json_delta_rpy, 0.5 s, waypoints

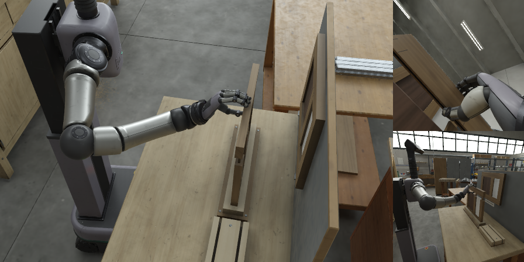R 537 -286 1186, 99 -12 -9, 9 -1 100, 40, tips 13 9 105, 17 61 106, 3 61 105, -11 61 102. Base. Camera 472 -1095 1969, -6 67 -74, 100 8 -1

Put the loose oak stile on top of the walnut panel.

{"arm": {"position": {"x": -0.4, "y": 1.3, "z": -7.4}, "rotation": {"roll": -0.9, "pitch": -0.5, "yaw": 0.5}, "grip": 0.31, "thumb": {"thumb_x": 0.1, "thumb_y": 22.4, "thumb_z": -3.9}, "index": {"index_x": -0.3, "index_y": -11.2, "index_z": -2.6}, "middle": {"middle_x": 0.5, "middle_y": -6.7, "middle_z": -1.3}, "ring": {"ring_x": 0.2, "ring_y": -2.7, "ring_z": -0.5}}, "base": {"forward": 0.0, "left": 0.1, "turn_left": 0.0}}
